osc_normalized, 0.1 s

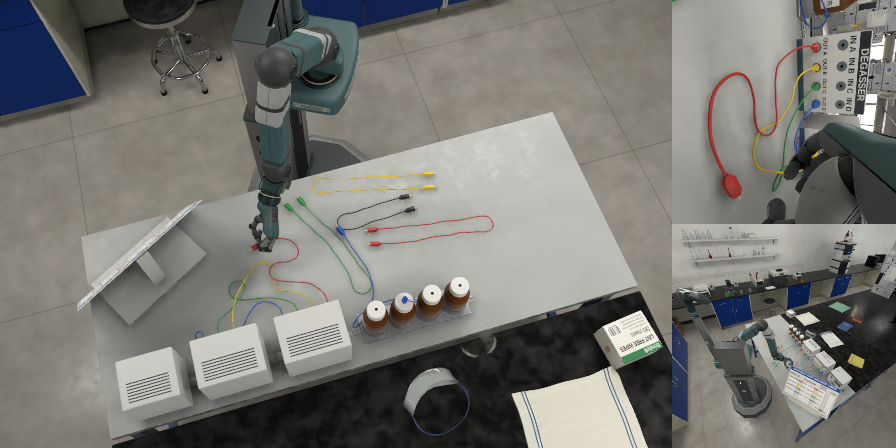R -27 -505 62, -57 -37 -73, 58 -81 -4, 13, tips 18 27 107, 17 67 107, 6 43 74. Base. Camera 428 -1216 1943, -11 39 -91, 98 21 -3

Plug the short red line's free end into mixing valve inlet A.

[0.000, 0.000, 0.000, 0.000, 0.000, 0.000, 0.72, 0.000, 0.000, 0.000, 0.000, 0.000, 0.000, 0.000, 0.000, 0.000, -0.131, -0.002, 0.061]
